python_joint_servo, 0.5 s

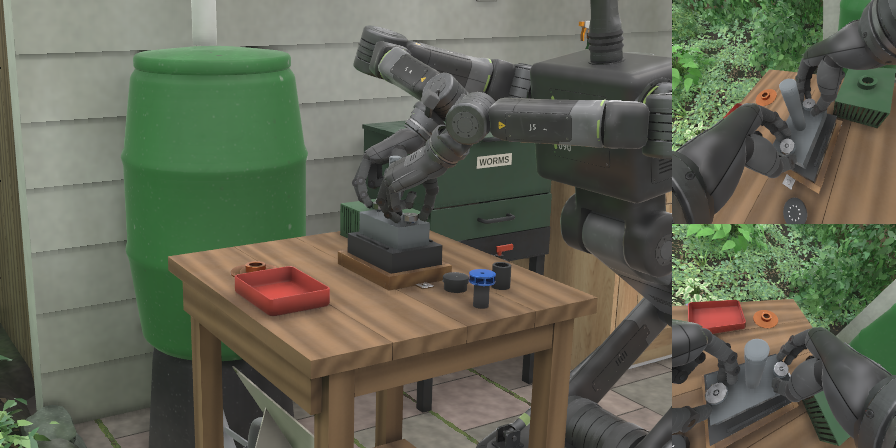R joints 116 24 -103 112 61 -90 139, 531 -50 119, 23 26 -94, 74 -67 0, 28, tips 14 25 124, 24 68 125, 6 69 125, -10 42 62, -21 39 58. L joints 107 39 -96 96 105 -48 17, 533 47 119, -23 -25 -94, -74 67 0, 29, tips 15 -25 124, 24 -69 125, 6 -69 126, -10 -40 66, -22 -39 59. Torso joints 182. Base. Camera 1423 1340 519, -48 -84 -26, -87 50 1
right.servo_j([2.022, 0.411, -1.806, 1.957, 1.072, -1.563, 2.428])
right.gripper.move(0.028)
right.move_thumb(0.014, 0.025, 0.124)
right.move_index(0.024, 0.068, 0.125)
right.move_middle(0.006, 0.069, 0.125)
right.move_ring(-0.010, 0.042, 0.062)
right.move_little(-0.021, 0.039, 0.058)
left.servo_j([1.870, 0.683, -1.677, 1.667, 1.830, -0.837, 0.299])
left.gripper.move(0.029)
left.move_thumb(0.015, -0.025, 0.124)
left.move_index(0.024, -0.069, 0.125)
left.move_middle(0.006, -0.069, 0.126)
left.move_ring(-0.010, -0.040, 0.066)
left.move_little(-0.022, -0.039, 0.059)
torso.move(0.182)
base.move(0.000, 0.000, 0.000)

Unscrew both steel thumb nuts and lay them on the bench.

right.servo_j([2.031, 0.242, -1.815, 1.793, 1.243, -1.787, 2.755])
right.move_thumb(0.014, 0.026, 0.124)
right.move_ring(-0.010, 0.041, 0.065)
right.move_little(-0.021, 0.039, 0.060)
left.servo_j([1.764, 0.575, -1.529, 1.410, 2.101, -1.110, -0.301])
left.move_little(-0.021, -0.040, 0.059)
